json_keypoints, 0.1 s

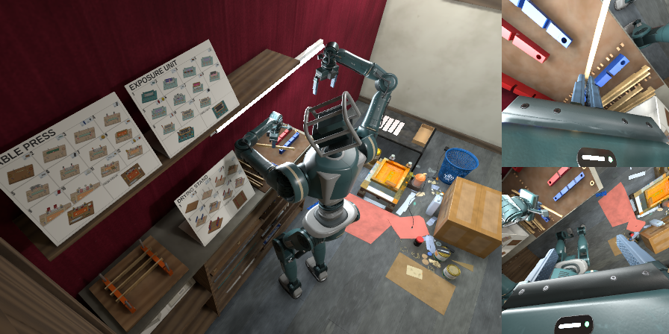R 372 -238 498, 0 0 -100, 0 -100 0, 110. L 474 -13 123, 0 0 -100, -74 67 0, 5. Base. Camera -606 817 1430, 57 -35 -74, -54 -84 -1
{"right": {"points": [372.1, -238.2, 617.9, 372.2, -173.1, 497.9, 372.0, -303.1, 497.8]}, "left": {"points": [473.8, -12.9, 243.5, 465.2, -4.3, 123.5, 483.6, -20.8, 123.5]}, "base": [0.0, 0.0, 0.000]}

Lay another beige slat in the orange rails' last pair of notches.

{"left": {"points": [449.0, 0.0, 265.5, 440.4, 5.2, 145.5, 458.5, -4.2, 145.5]}}
